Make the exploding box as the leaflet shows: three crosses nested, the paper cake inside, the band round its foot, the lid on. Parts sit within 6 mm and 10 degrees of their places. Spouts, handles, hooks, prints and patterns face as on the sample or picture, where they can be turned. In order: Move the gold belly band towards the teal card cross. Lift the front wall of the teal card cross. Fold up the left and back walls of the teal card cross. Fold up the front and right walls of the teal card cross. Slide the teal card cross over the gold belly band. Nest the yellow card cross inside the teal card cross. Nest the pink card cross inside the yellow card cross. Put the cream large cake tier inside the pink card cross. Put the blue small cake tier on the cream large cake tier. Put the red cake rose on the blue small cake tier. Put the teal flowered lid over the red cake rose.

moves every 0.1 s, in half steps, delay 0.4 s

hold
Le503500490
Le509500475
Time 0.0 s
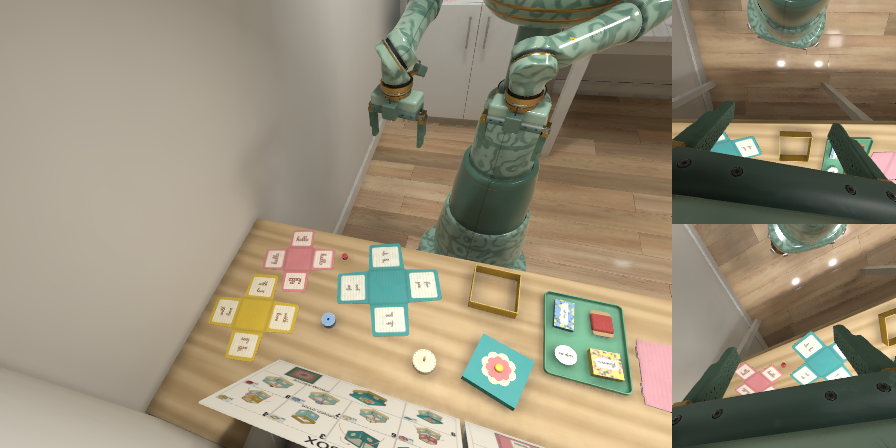C551 R517647427501600500585499448110e545583493 L579652411501600501585500448110e645583435

Le510498467
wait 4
B503500502
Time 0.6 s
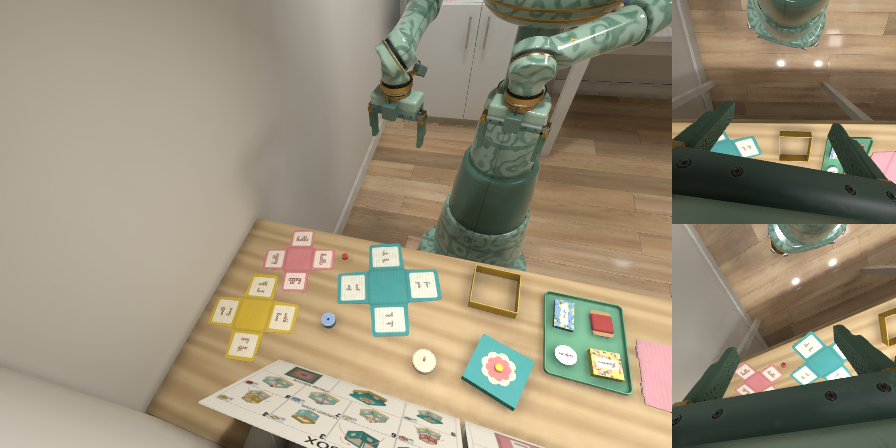C551 R517647427501600500585499448110e545583493 L579652411501600500585500448110e646583430

B507499504
B511498507
B515498509
B519497511
B522497514
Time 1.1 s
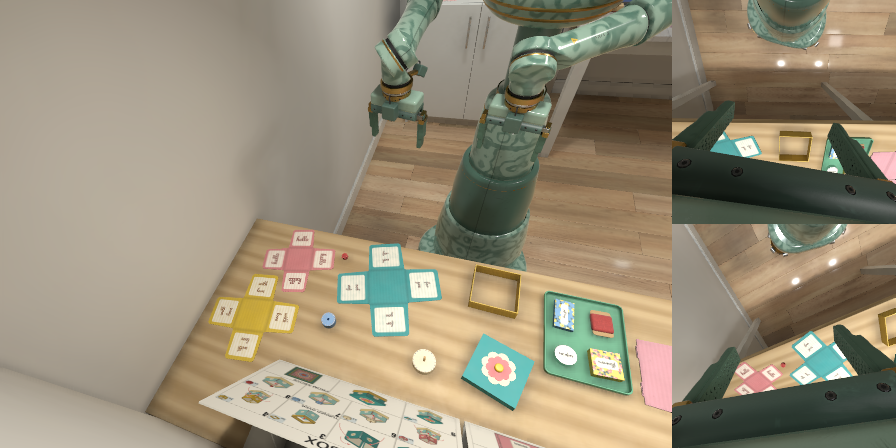C551 R517647425501600499586499448110e544583492 L579652410500600500586500448110e646583429

B525497516
B528496517
B530496518
B531496519
B532496520
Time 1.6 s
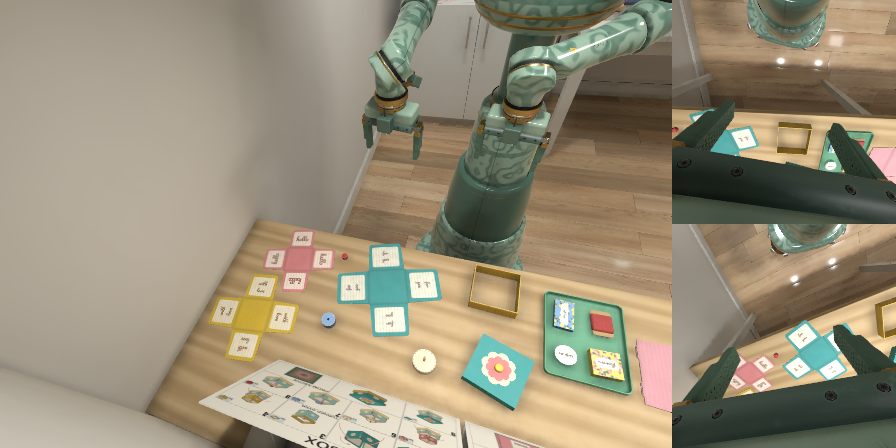C551 R513647413501600500588499452110e537583480 L575652400501600500588500452110e641583423

B532496520
B532496519
B530496518
B528496517
R501498502 B526496516
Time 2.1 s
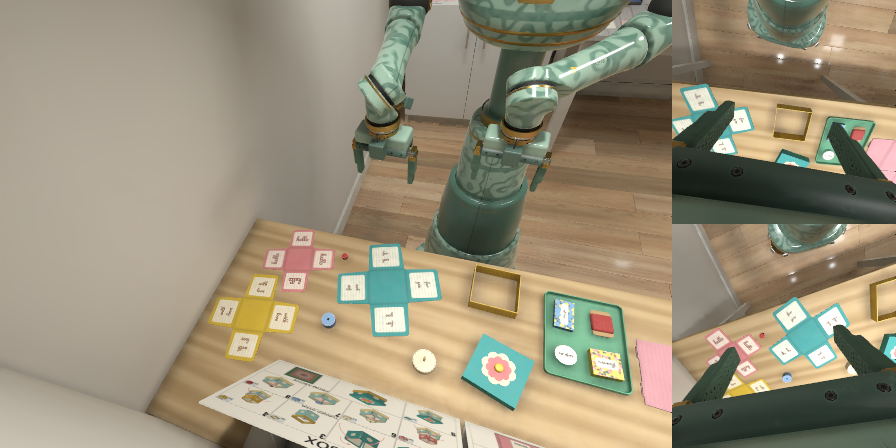C551 R507647392501600500591499459110e526583462 L570652384501600501591500459110e634583412

B523497514
B519497512
B515498509
B511498507
B507499505
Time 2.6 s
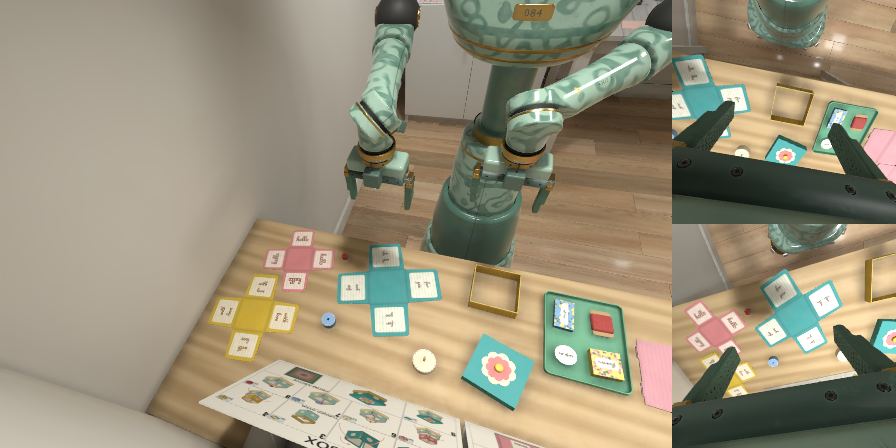C551 R503647374501600500594499465110e518583445 L566652370501600501594500465110e629583402

hold
hold
hold
R501498502 L501498502
R500498500e503508501 L500498500e501510502
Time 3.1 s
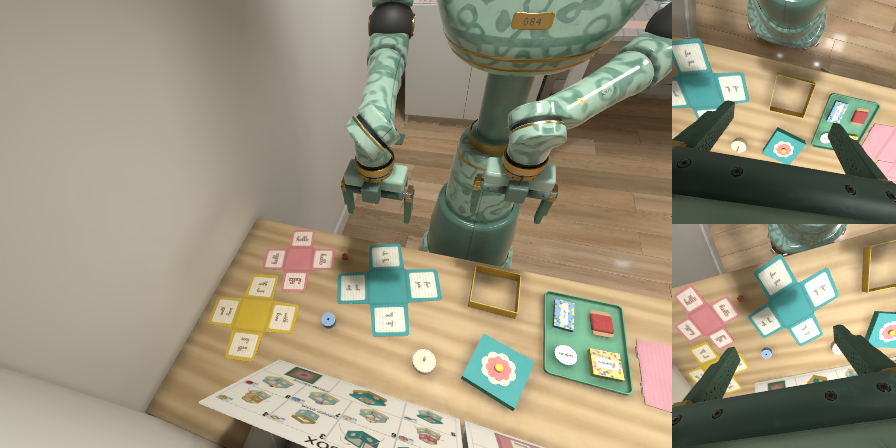C551 R502647367501600500594499467110e515583438 L565652365501600501594500467110e627583398

Re506520499 Le501520506
Re509528500 Le502528508
Re511532499 Le500534509
Re514536498 Le498536510
Re515536495 Le496538511
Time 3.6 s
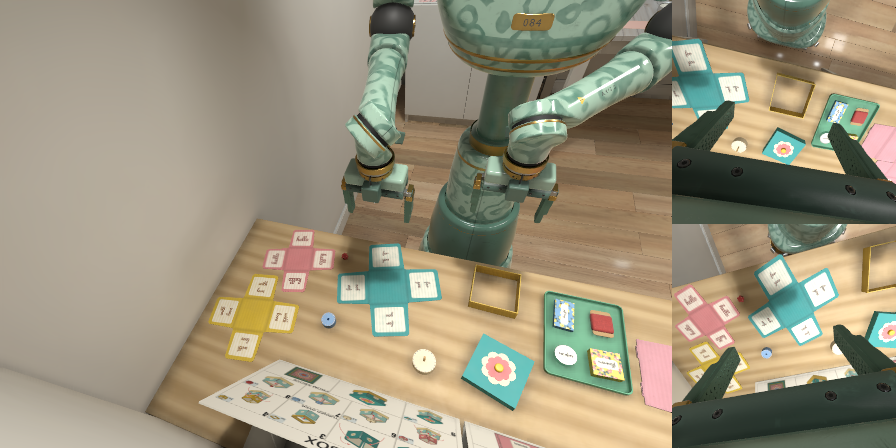C551 R502647368501600500594499467110e516585439 L565652365501600501594500467110e627585399

Re513534494 Le494536512
Re513530494 L500500500e494532510
R500500500e511524495 Le494524507
Re506514495
hold
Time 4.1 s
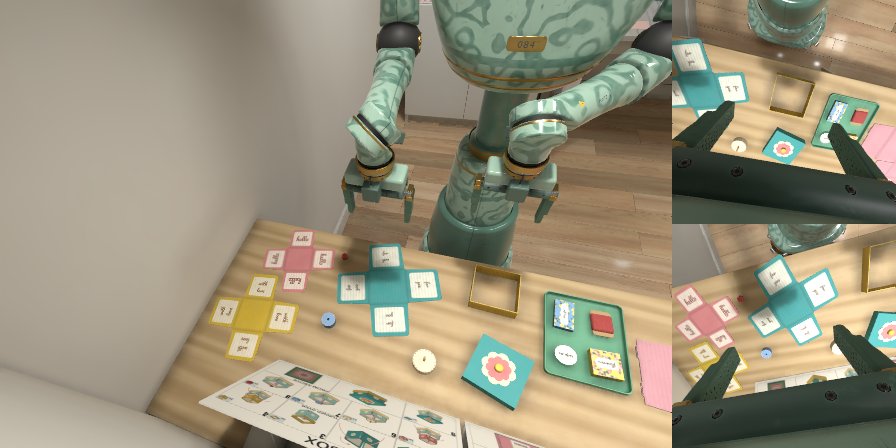C551 R502647368501600500594499467110e519595438 L565652365500600501594500467110e627595402

hold
hold
hold
L499500498
L492496493497502504500e508500480
L482490480493506508500e519498451
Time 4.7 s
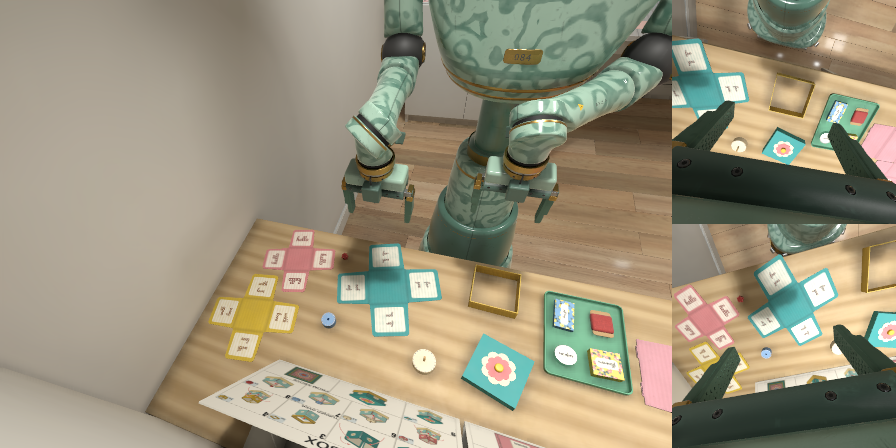C551 R502647368501600500594499467110e521598438 L565652365500600501594500467110e626598403

L478488468492510511500e531490421
L487490464494512512500e542478398
L507496463497512508500e552464385
L535502461501508502500e558448379
L561508460505500496500e560438388
L576510459507492492500e558434404
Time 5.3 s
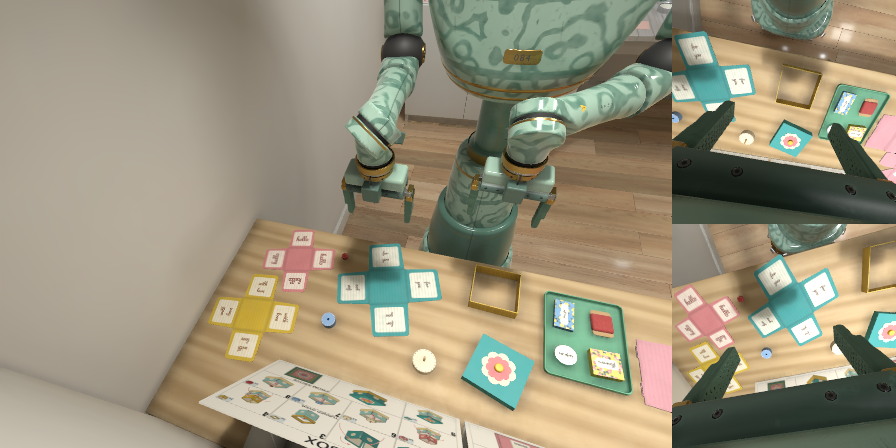C551 R502647368501600500594499467110e521598438 L561650360495600496592503462110e632596387

L577510466508490489500e549440426
L563506474507490492500e536452450
L537502485505492496500e521472474
L513500494
L503500501
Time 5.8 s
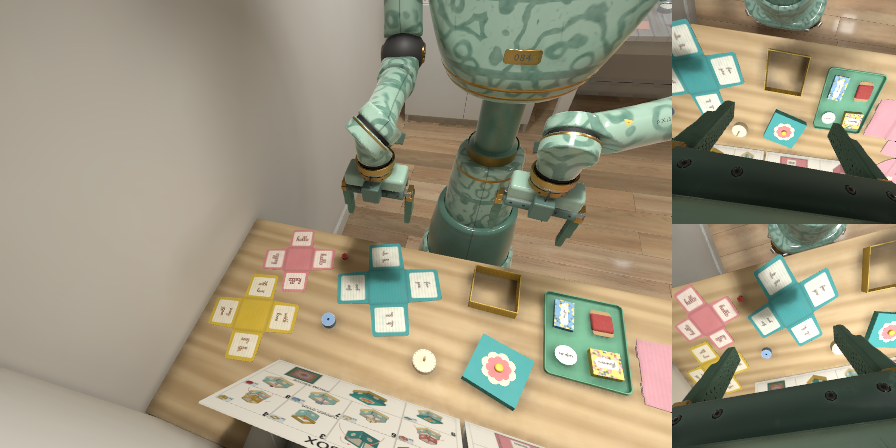C551 R502647368501600500594499467110e521598438 L574652349497600498592502461110e647581360

hold
R500500500
hold
R503496492498498501500
R509488476494494501500e481498493
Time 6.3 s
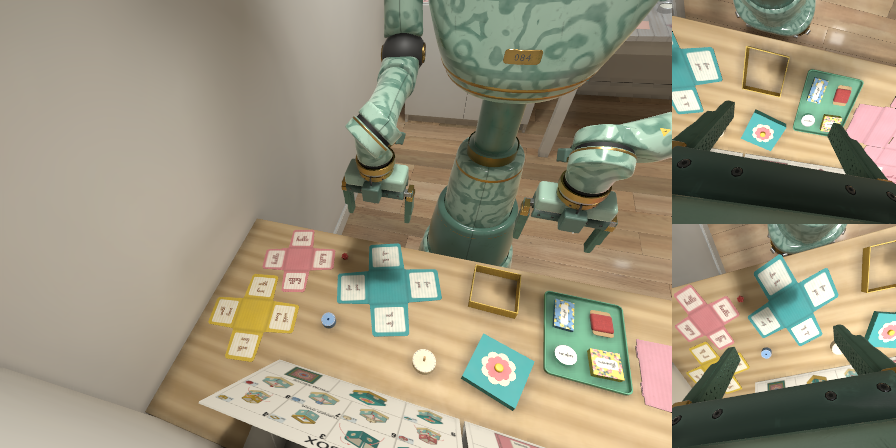C551 R502647368501600500594499467110e521598438 L581652347500600500594500465110e650577357

R515482457489488501500e464496489
R523476445485484501500e450494484
R532474441485480501500e438490481
R538478449487476500500e425484478
R539488466490476498500e417478480
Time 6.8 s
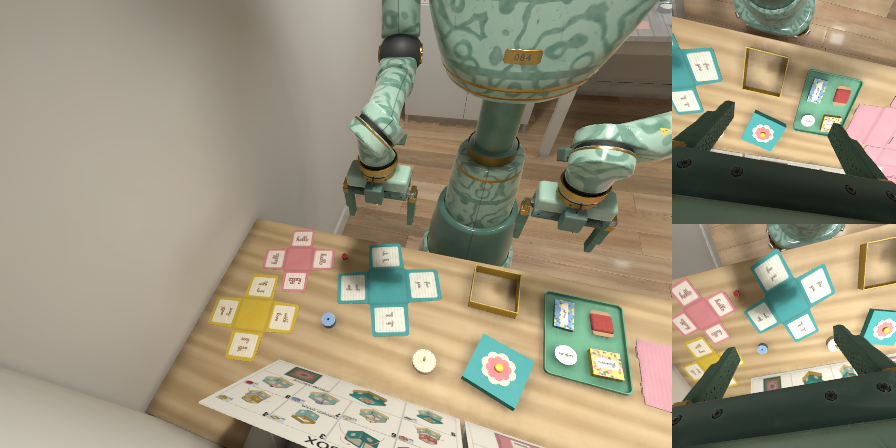C551 R504645363500600496596498472110e517598436 L581652347500600500594500465110e650577357

R536502487496476497500e411472480
R526516512505478497500e410466483 L500498500
R511528537513484498500e412460487
R493536554517490499500e417456493
R476540567520496500500e426454498
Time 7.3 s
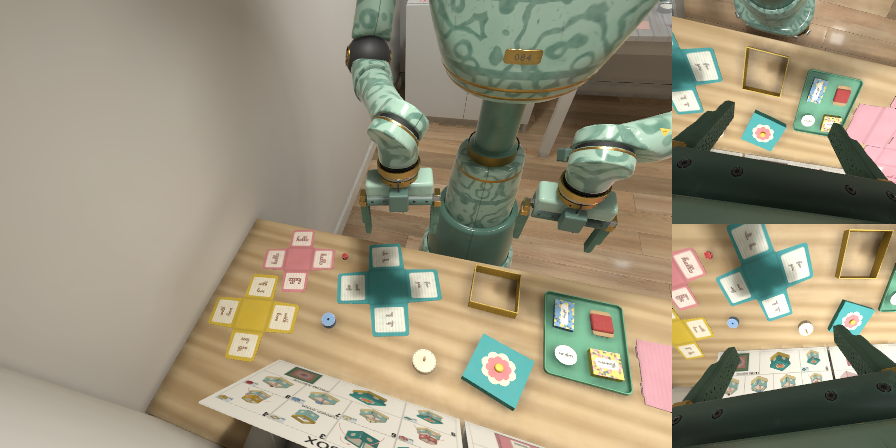C551 R513641352502599486600497492110e497593430 L581652347500600500594500465110e650577357

R465538570521502501500e436458500
R462530565519504502500e448464503
R468522555517504503500e461470503
R478514537512504501500e476480500
R489506519e489490501
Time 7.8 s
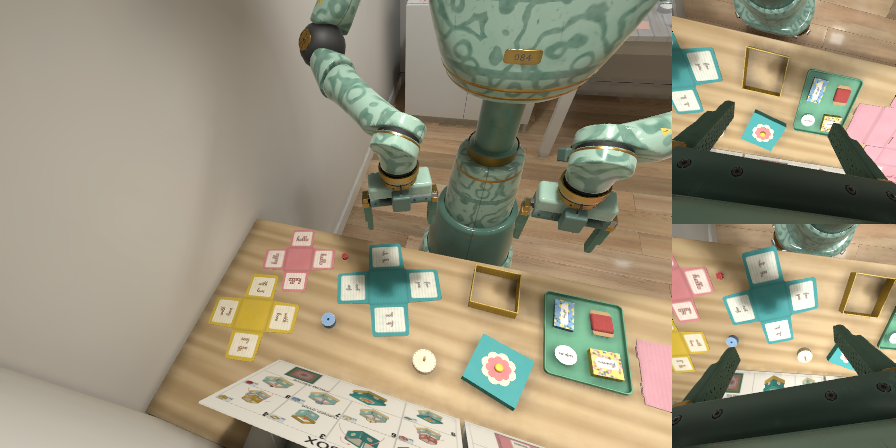C551 R510650365502600501600498500110e477582429 L581652347500600500594500465110e650577357

Re497498499
hold
R500500500
hold
hold
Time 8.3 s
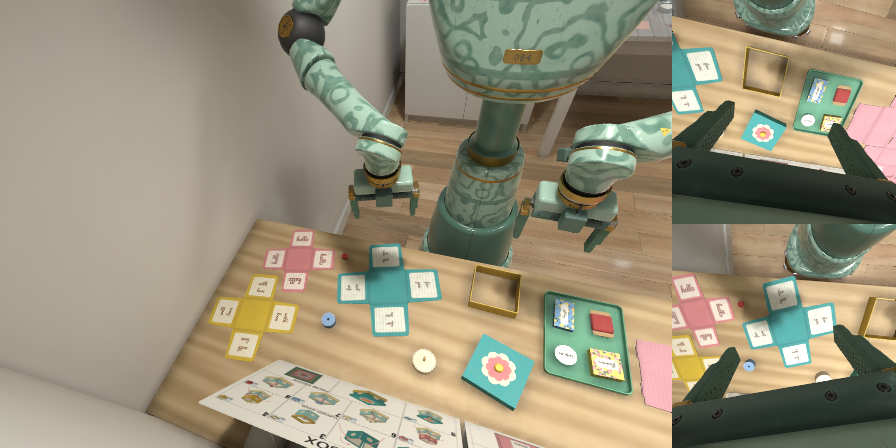C551 R505654374501600510600500497110e471577429 L581652347500600500594500465110e650577357

hold
Re497504499 Le501504497
R501498502e495508498 Le502508495
Re493512499 Le504512494
R500498500e493514499 Le504512494
Re492516497 L501498502e504514494
Re492516497 Le505516491
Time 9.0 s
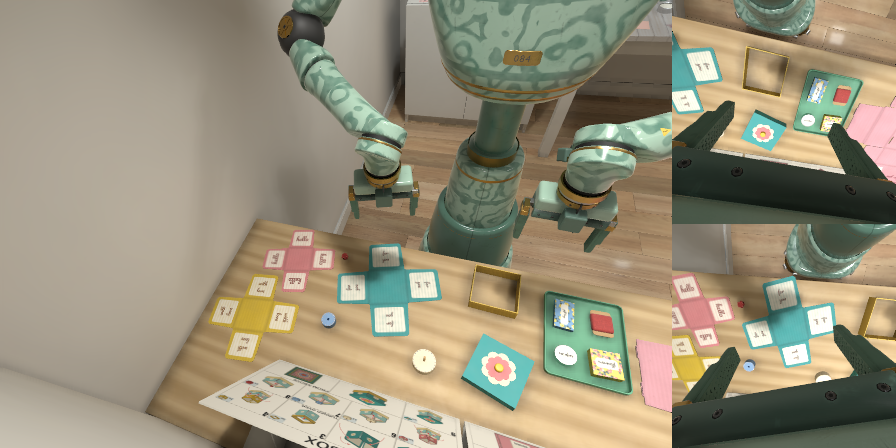C551 R505654374501600510600500497110e470578429 L581652347500600500594500465110e650578357

Re489520496 Le505520491
Re489520496 L500498500e504522489
R500498500e487522495 Le503522488
Re488524494 Le505522487
Re488524494 Le505524487
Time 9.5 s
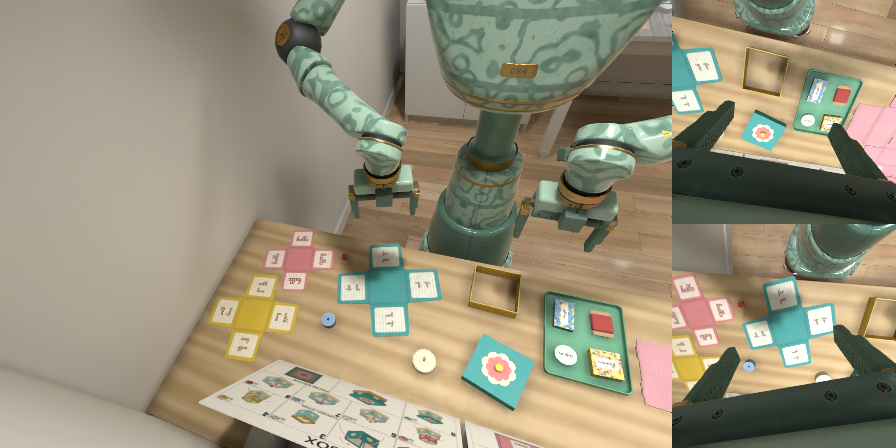C551 R505654374501600510600500497110e467582429 L581652347500600500594500465110e652582355

R500498500e488524493 Le502524486
Re488524493 Le501524484
Re488524493 Le501524484
Re487524491 Le501522484
Re487522491 Le501522484
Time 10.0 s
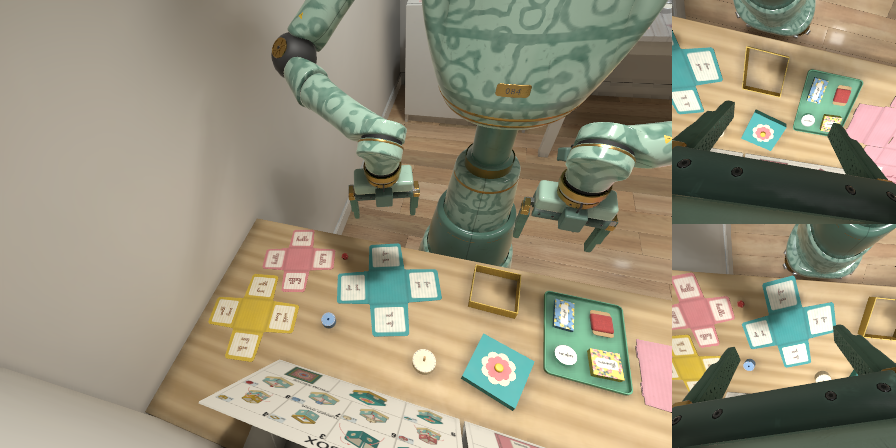C551 R505654374500600509600500497110e464589428 L581652347500600500594500465110e653588351

Re489522490 Le499522485
Re489522490 Le499520485
Re488520488 L501500502e499520483
Re488520488 Le498520481
Re490520487 Le498518481
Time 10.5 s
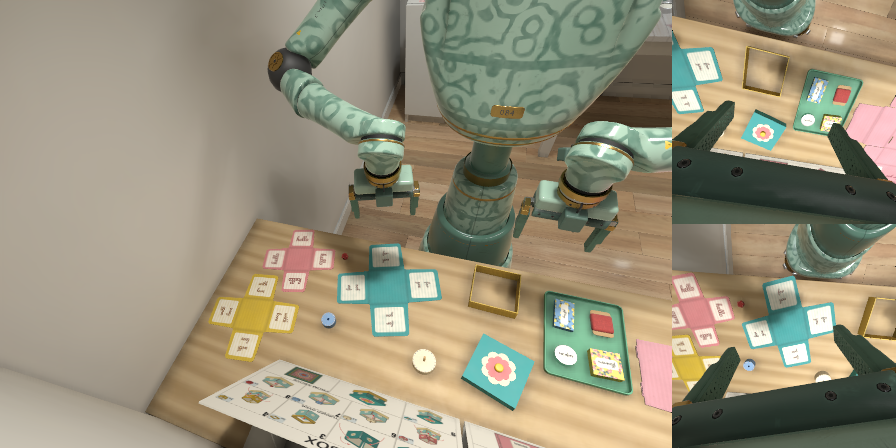C551 R505654374500600509600500497110e460595426 L581652347500600500594500465110e653595347

Re490520487 Le498516481
Re489518485 Le496516482
R503500501502502499500e489518485 Le496516482
Re489518485 Le496516482
R500500500500500500500e490516487 Le496514482
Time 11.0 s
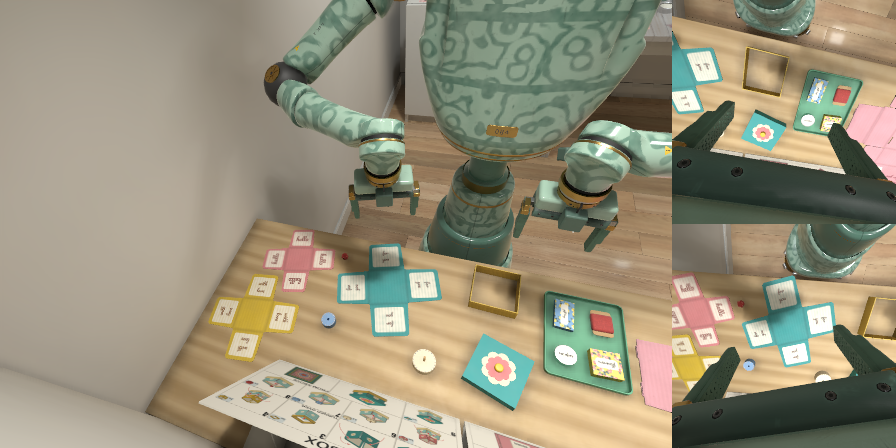C551 R505654374500600509600500497110e457600424 L581652347500600500594500465110e653600342

Re490514489 Le495512485
Re493512490 L501500502e496508486
Re496510491 L501502502e498506490
Le497506493
hold
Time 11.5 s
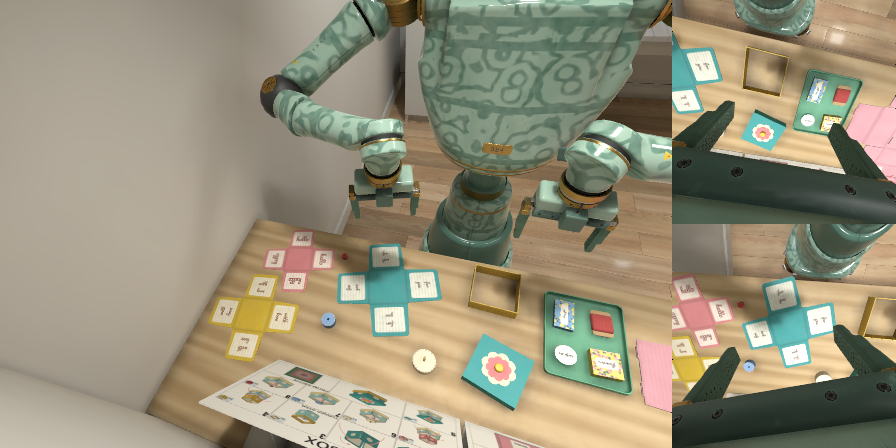C551 R505654374500600510600500497110e454605420 L581652347500600500594500465110e653604337

R500502500e498504496 Le498504496
hold
hold
hold
hold
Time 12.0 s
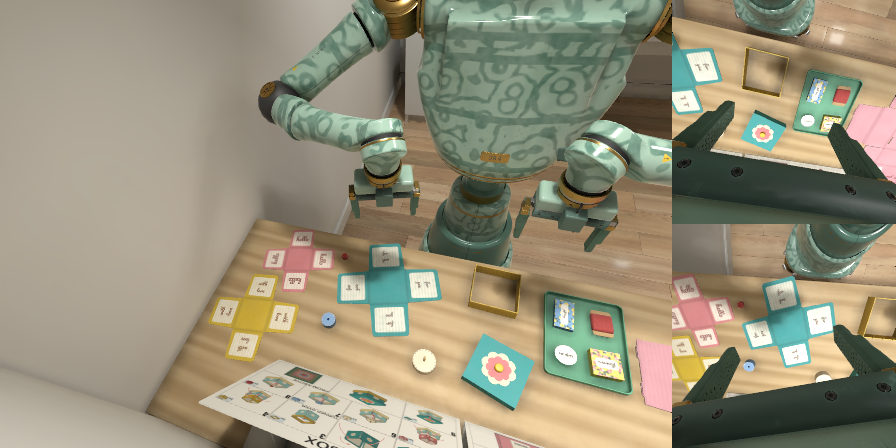C551 R505654374500600510600500497110e452606419 L581652347500600500594500465110e652605335

hold
R503506501e496496495 L500506500e499494494
R503516501e491494491 L500516500e498488487
R500526500e489500492 L500528500e499492483
R499536498e489510492 L500538500e497502484
R500546500e491520491 L500546500e498514486
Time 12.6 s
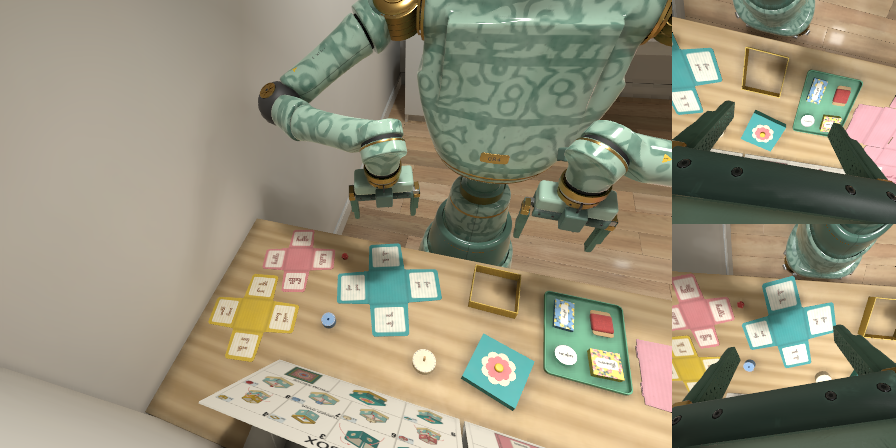C551 R505654374500600510600500497110e452606418 L581653347500600500594500465110e652605335

R500552500e492528493 L501550502e496522486
R500550500e494532492 L501548502e497526488
R500544500502500499500e494532492 L500544500e497526488
R501540502e494532492 L500542500502500499500e495528489
R500540500e495532494 L502540499e495528489
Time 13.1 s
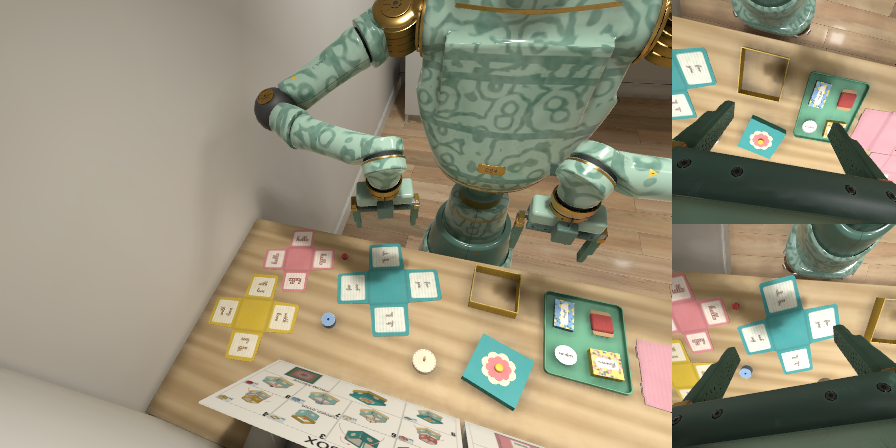C551 R505666374500600510600500497110e450610416 L581664347500600500594500465110e652607331

R500538500e495530494 L501538502e495528489
R501536502e494530492 L501536502e495526489
R501538502e494532492 L500538500e494528487
R500540500e494534492 L500540500e494530487
R500540500e494534492 L500540500e494530487
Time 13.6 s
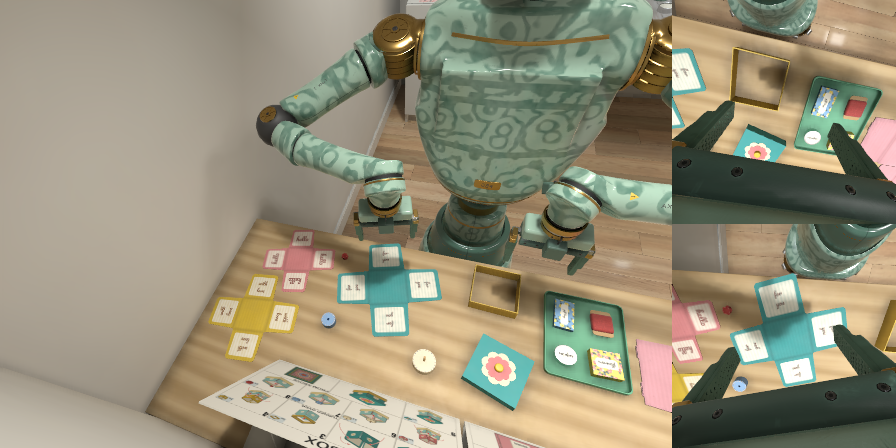C551 R505677374501599511600500497110e448619414 L581676347500600501594500465110e651614328

R501538502e494534492 L501538502e494530487
R501540502e494534492 L501540502e494530487
R500538500e493532490 L500538500e493528486
R500538500e493534490 L500538500e492526484
R500540500e493534490 L501540502e492526484
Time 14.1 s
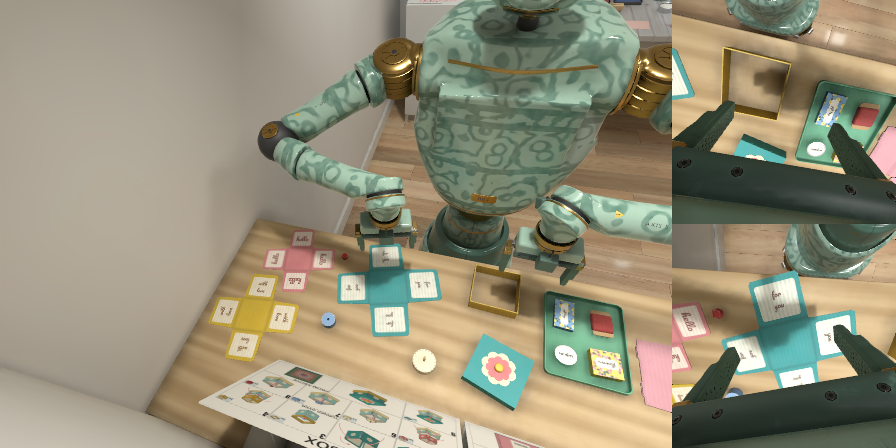C551 R505688374500599511600500497110e446628412 L581686347500600501594500465110e649622324

R501534502e492528488 L501534502e490520485
R501524502e492522488 L500524500e490512485
R501512502498500501500e494510492 L501512502498500501500e492500488
Re498498496 Le496492495
hold
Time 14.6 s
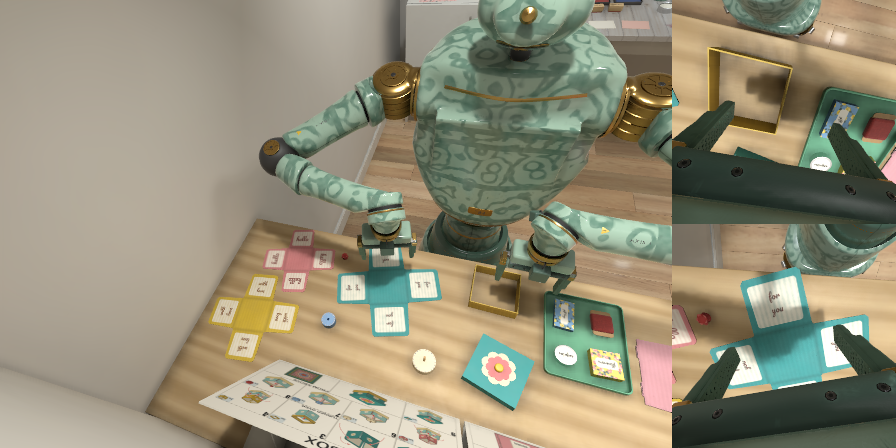C551 R505699374500599511600500497110e445637409 L581697347500600501594500465110e647629320

hold
hold
hold
L498528496499500498460
L496556495499500498460
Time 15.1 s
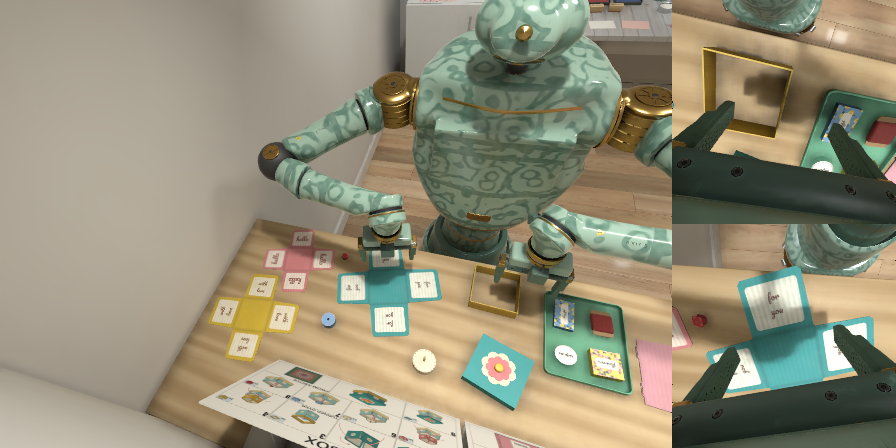C551 R505700374500600510600500497110e444638408 L581698347500600500594500465110e646628319

L496564497502500499460
L499554498500500500460
L501532502500500500460
L501510502500500500485
R500500500
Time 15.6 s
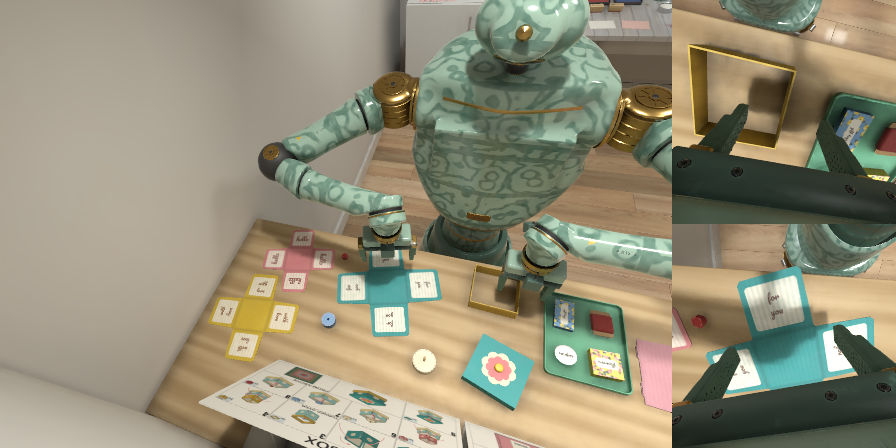C551 R505700374500599510600500497110e444638408 L580708346501600500594499465070e645635319

hold
hold
hold
L501500502500500500474
hold
hold
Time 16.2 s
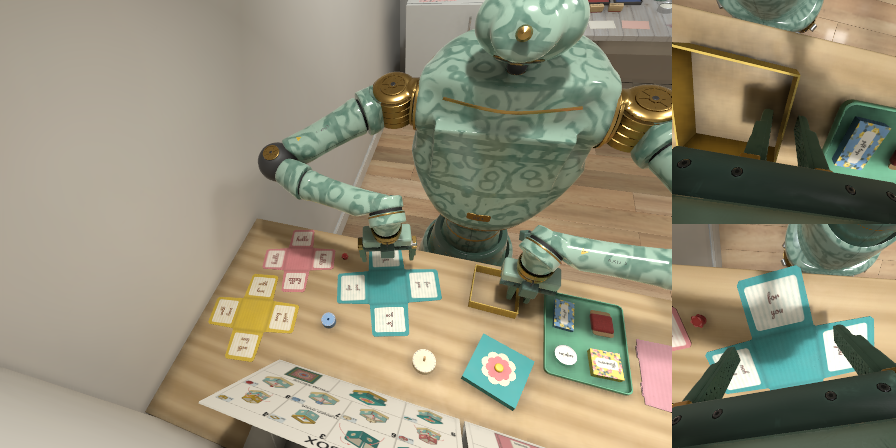C551 R505700374500600510600500497110e444638408 L581712346501600500594499465026e645638319

hold
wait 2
R498522510515498499497
R494544516528498498500
R493556514526500499500
R496554511518500500500
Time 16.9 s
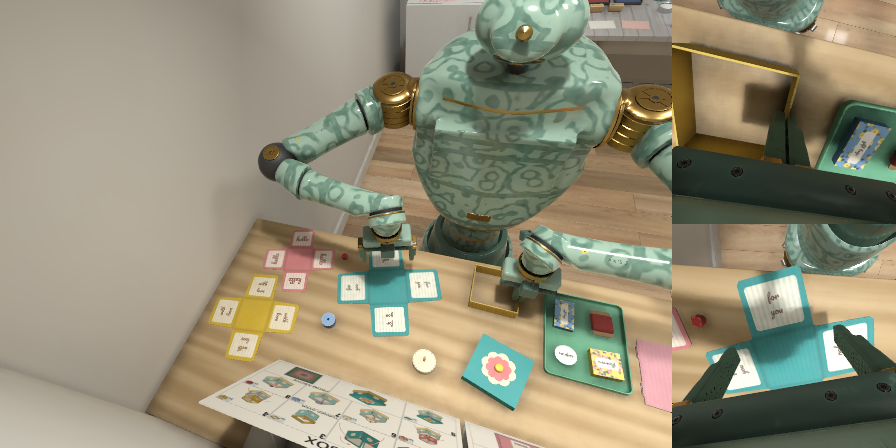C551 R505700374500599510600500497110e444638408 L581712346501600500594499465001e645638319

R499542507509498500500
R499524503
R500510500500500500500
L500500500
hold
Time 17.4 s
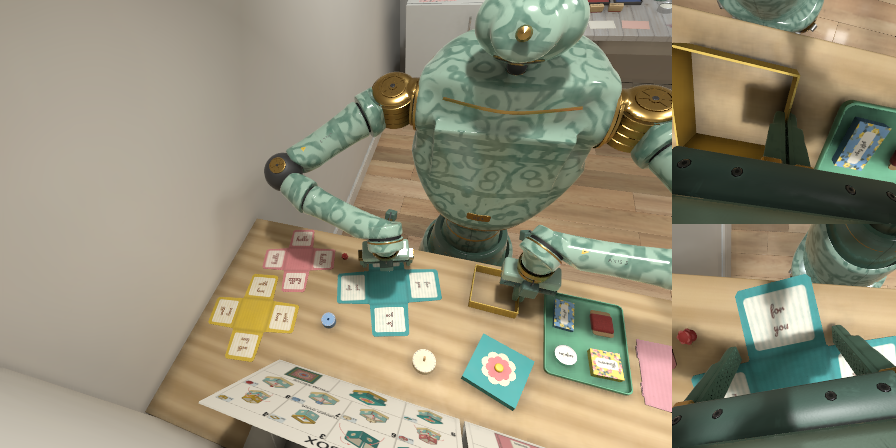C551 R504713377501596529600500498107e447644404 L581712346501600500594500465001e645638320

hold
R500508500500500500482
hold
hold
hold
hold
